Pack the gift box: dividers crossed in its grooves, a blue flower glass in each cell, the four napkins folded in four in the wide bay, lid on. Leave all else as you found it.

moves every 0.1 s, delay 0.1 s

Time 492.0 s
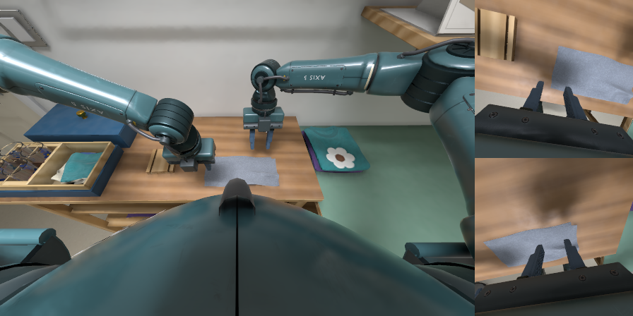C554 R519604331502598479600498501039e582534307 L475602309501598521600498501040e406517297 E500554

R473501499500500499500 L503509499
R473502499 L503509499500500499500
R473502499500500499500 L503509499
R473503498 L502509499
R473504497 L502509499
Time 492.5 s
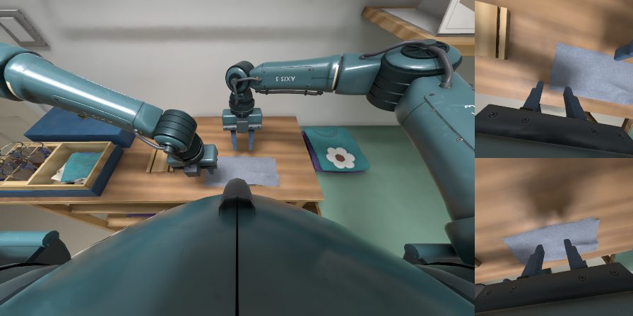C554 R505605331504598479600496501039e569535310 L477607308503598521600497501040e407520298 E500554

R473505496 L502509500
R473505495 L501509500
R473505495 L500509500
R474505496 L500509500
R476505496 L501509500
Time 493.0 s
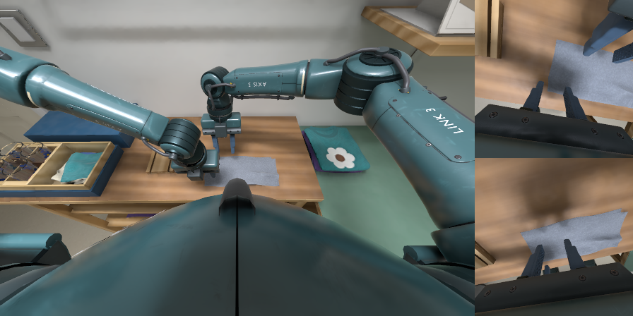C554 R491607329505598479600495501039e555538310 L477612308503598521600497501040e409523300 E500554

R477506496 L501508500
R480508496 L501508500
R484511496 L500508500
R489514496 L500507500
R493517497 L501507500
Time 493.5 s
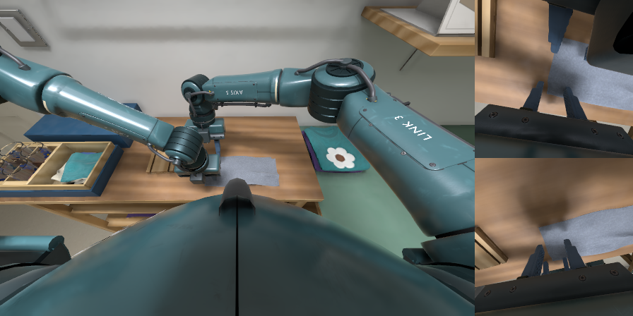C554 R479611327505598479600495501039e544541309 L478617308503598521600497501040e410527301 E500554

R496517498 L501506500
R498515499 L500505500
R499509499 L500503500
R500503500
hold
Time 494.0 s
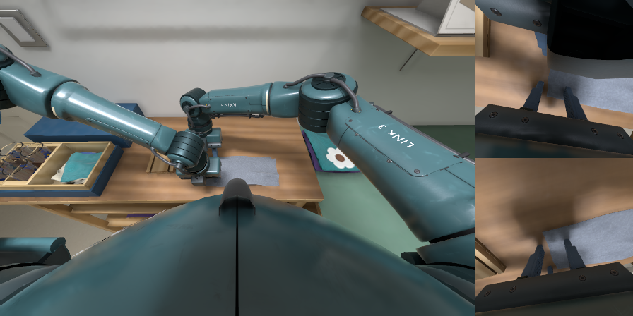C554 R477619325505598479600495501039e541546308 L478619308503598521600497501040e411529302 E500554

hold
R500501500 L500500500
R500502500 L500501500
R500503500 L500502500
R500503499 L500503501
R500503499 L500503501
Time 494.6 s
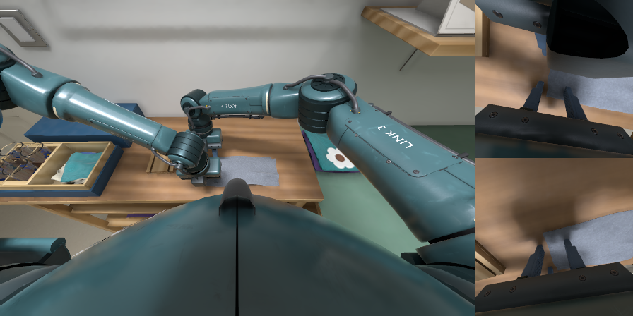C554 R477620325504598479600496501039e541546308 L478620308503598521600497501040e411529302 E500554

R500504499 L500503501
R500504499500500500500
hold
hold
hold
